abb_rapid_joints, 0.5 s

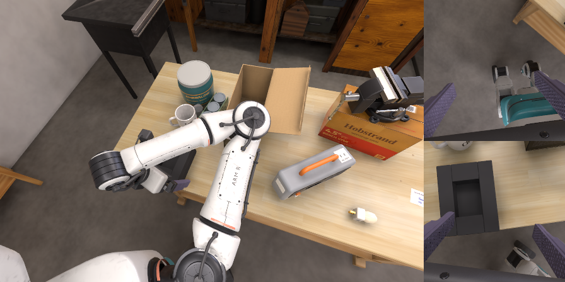R joints 101 49 -78 138 -83 113 -31, 329 -235 156, 21 -26 -94, -87 -49 -6, 128. L joints 144 35 -94 94 -42 112 -113, 325 158 388, 0 0 -100, 0 -100 0, 128. Torso joints 383. Camera 62 -317 748, 44 -13 -89, -44 -89 -9
T_ROB_R: MoveAbsJ [100.9,49.3,-78.2,138.2,-82.8,113.0,-31.0], vmax, fine, tool0;
T_ROB_R: g_MoveTo 127.8;
T_ROB_L: MoveAbsJ [144.0,35.3,-94.0,94.2,-42.0,112.1,-112.7], vmax, fine, tool0;
T_ROB_L: g_MoveTo 128.0;
Set_torso [383.1];

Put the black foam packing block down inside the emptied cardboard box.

T_ROB_R: MoveAbsJ [111.1,12.2,-102.1,133.2,-86.2,106.9,-10.1], vmax, fine, tool0;
T_ROB_L: MoveAbsJ [144.0,35.3,-93.9,94.3,-41.9,112.0,-112.6], vmax, fine, tool0;
